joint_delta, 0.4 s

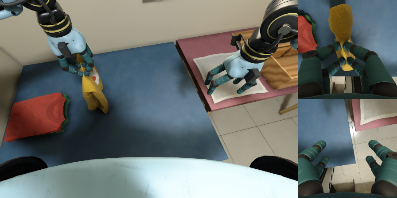R joints 89 73 -77 132 -82 99 -33, 357 -245 951, 0 0 -100, 4 -100 0, 81, tips 19 -48 131, 19 48 131, -19 48 131, -19 -48 131. L joints 113 58 -100 118 -75 93 -18, 408 209 980, -1 0 -100, 23 -97 0, 0, tips 19 -2 129, 19 -18 129, -19 -11 131, -19 5 132. Torso joints 629. Base. Head 0 62. Camera 118 0 1310, 47 0 -88, 0 -100 0

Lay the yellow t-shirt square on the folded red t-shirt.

R500499500500500500501501t500500500i500500500m500500500r500500500 L477434504395486494420499t500473479i500543470m500545461r500457459 B478482531
